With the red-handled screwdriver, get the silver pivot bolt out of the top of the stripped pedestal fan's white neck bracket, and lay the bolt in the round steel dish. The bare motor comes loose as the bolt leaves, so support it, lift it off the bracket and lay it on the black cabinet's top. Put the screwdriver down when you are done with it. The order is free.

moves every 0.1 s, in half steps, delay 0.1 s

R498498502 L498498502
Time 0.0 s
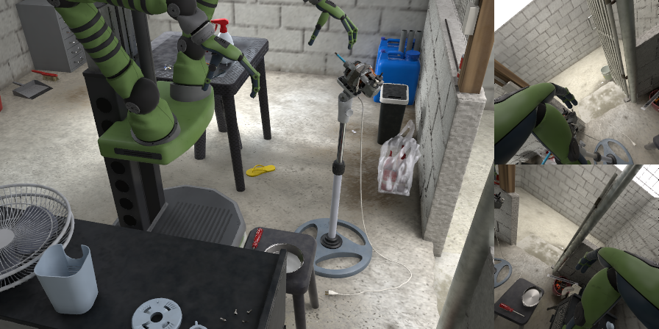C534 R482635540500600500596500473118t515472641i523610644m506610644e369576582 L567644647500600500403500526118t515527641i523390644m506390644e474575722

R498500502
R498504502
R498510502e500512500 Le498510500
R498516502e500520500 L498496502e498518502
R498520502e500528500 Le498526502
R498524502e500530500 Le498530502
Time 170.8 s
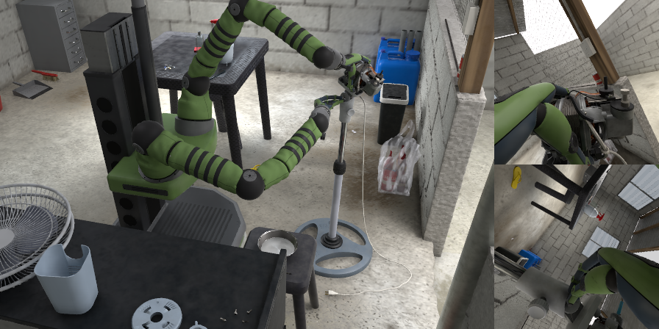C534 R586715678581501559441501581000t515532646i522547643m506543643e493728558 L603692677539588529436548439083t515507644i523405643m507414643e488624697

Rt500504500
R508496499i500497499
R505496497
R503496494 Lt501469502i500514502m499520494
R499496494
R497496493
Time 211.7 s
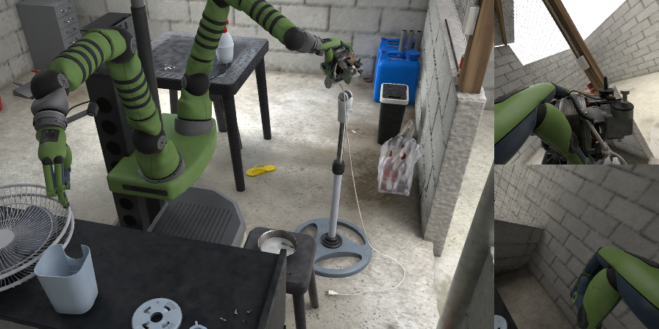C534 R402646435506594466516466407000t522548592i515543643m507533581e402612571 L576675667544587522424549457082t515507643i523406643m506414643e468613713

L373502461505532505500
L371502461505532505500t500468502i500514501
L372500463505532505500
L371500461506530503500
L373500461506532503500
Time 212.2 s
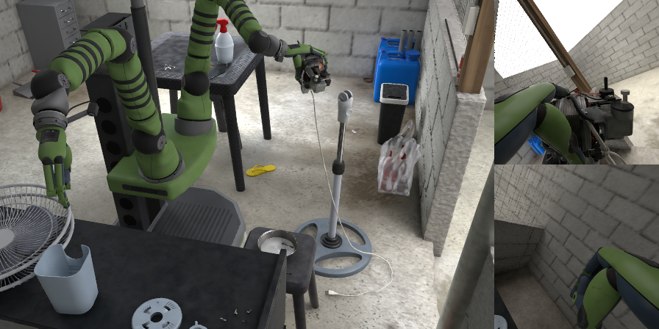C534 R402646435506594466517466407000t522548592i515543643m507533581e402612571 L548677658547587514415549479083t515508644i523406643m506414643e457610726

L373502459506532503500
L377502458505532505500
L380502452506532503500
L385500447506532503500
L392502440506532501500
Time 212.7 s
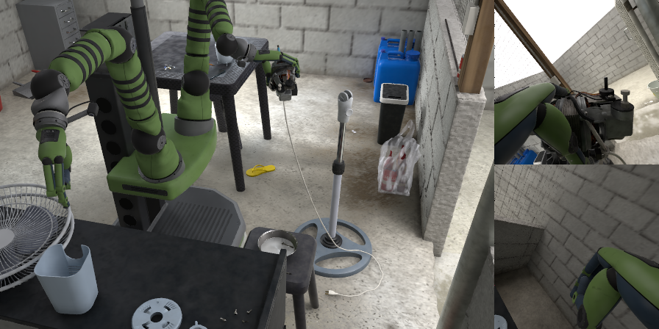C534 R402646435505594466516466407000t522548592i515543643m507533581e402612571 L522679647549587506413549502083t515508644i523406643m506414643e450610733

L399502435506532501500
L405502426506532501500
L410502420506534499500
L417502414507534497500
L424504409507534497500
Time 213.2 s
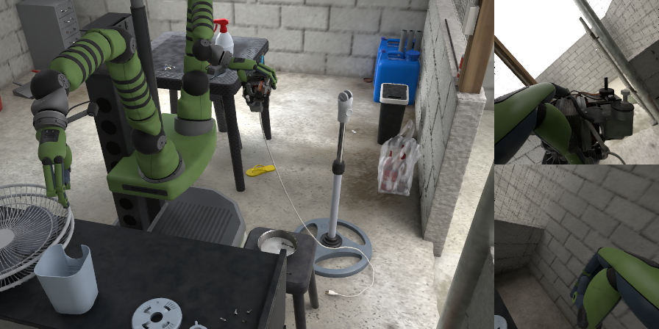C534 R402646435505594466516466407000t522548592i515543643m507533581e402612571 L504681632550586499416549524083t515508644i523406643m506414643e449610730

L431504402507534497500
L438504397507534495500
L443502391505536495500
L447502388505536493500
L450502384505536495500e497504420
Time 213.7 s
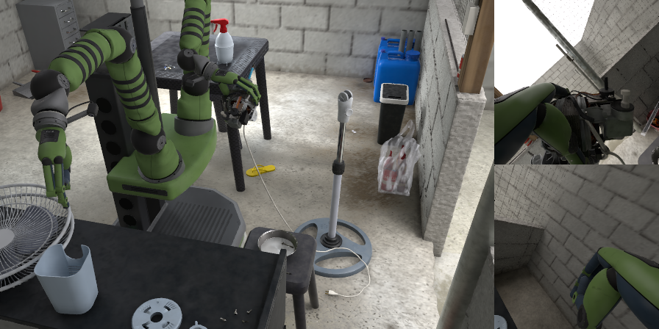C534 R402646435506594466516466408000t522548592i515543643m507533581e402612571 L489684606553584489429551549083t515508644i524406643m506414643e449608713

L450504382507536493500e495506416
L450504382507534493500e495508418
L450502384505536493500
L452502385505536493500
L452502385505536493500
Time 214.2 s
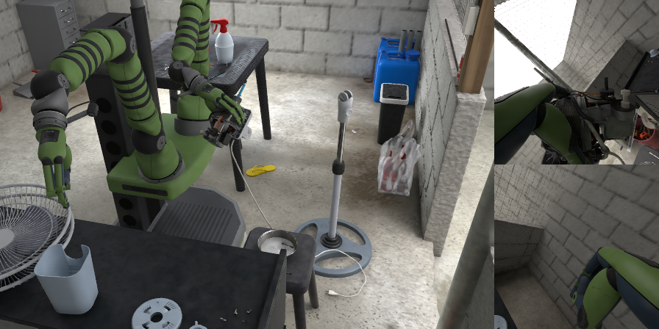C534 R402646435506594466516466408000t522548592i515543643m507533581e402612571 L478687579553582480448551569083t515508644i524406643m506414643e449610695

L454502383505536493500
L452502383505536493500
L454500383505536495500
L454500383505534495500
L454500383505534493500
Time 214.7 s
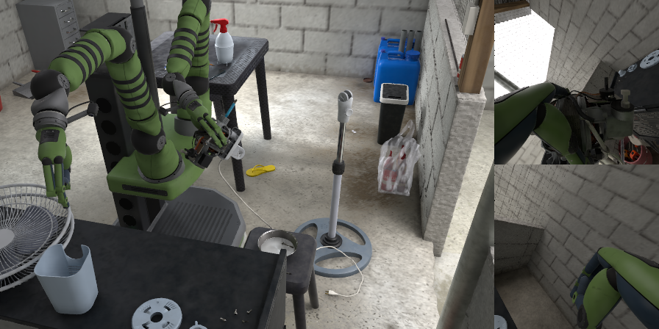C534 R402646435506594466516466408000t522548592i515543643m507533581e402612571 L468689552551581471471548583083t515508644i524406643m506414643e449616677

L454500383505536493500
L454500383505536493500t502468502
L456498383503536494500
L456500385503536494500
L458500386503534494500
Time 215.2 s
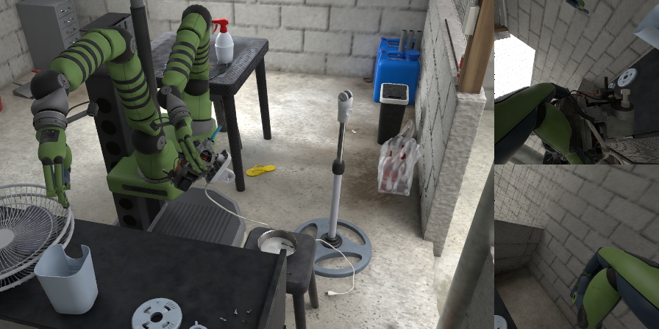C534 R402646435506594466516466408000t522548592i515543643m507533581e402612571 L458692525547580462496545589083t516508644i524406643m506414643e450626659

L465504393503530494500
L473510404503524496500
L485520420500516498500
L495526432
L502532439
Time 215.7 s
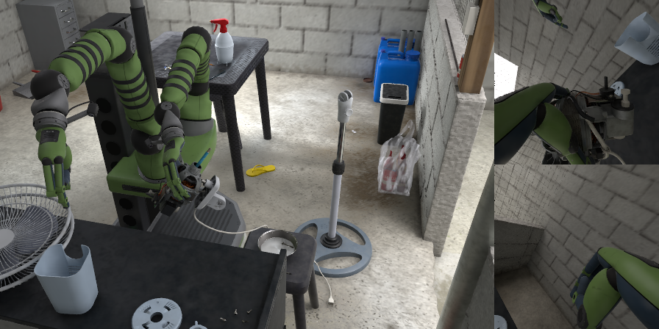C534 R402646435506594466516466408000t522548592i515543643m507533581e402612571 L452698504543580457512542590083t516508644i524406643m506414643e450640643

L505534442
L504532448
L503528454
L501518468t499467502i500513502
L501508480
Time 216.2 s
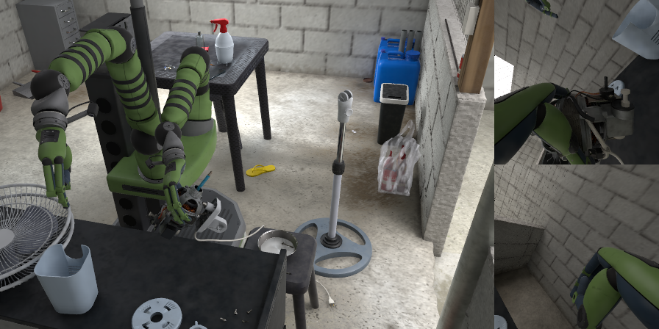C534 R402646435506594466516466407000t522548592i515543643m507533581e402612571 L453707492542580457512542590083t516508644i524406643m506414643e449653632

L499500492
hold
hold
L497490504
hold
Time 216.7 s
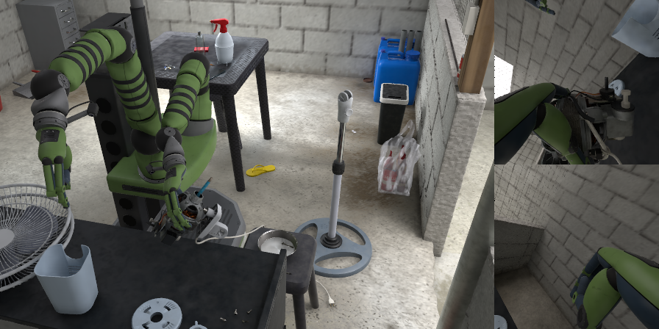C534 R402646435506594466516466407000t522548592i515543643m507533581e402612571 L453708490542580456512542590083t515508644i525405644m506414643e449655631

hold
Lt501467501
L497492504
L496496499
L493502495
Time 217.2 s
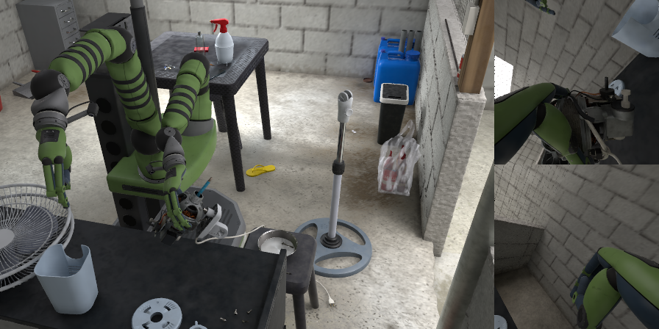C534 R402646435506594466516466407000t522548592i515543643m507533581e402612571 L454708490542579456512543590083t515507643i525405644m506414643e449655631

L490512486
L489520480
L490524476
L494522475t502468502i498515501
L498518475
